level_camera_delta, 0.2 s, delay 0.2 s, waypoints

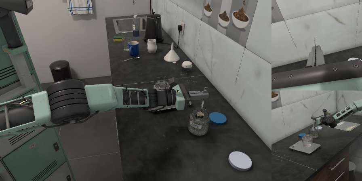R 251 471 648, 100 0 5, 5 -1 -100, 2. Camera 659, -2 56 83, 100 4 0

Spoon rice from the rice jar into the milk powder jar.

R495494520488475499498
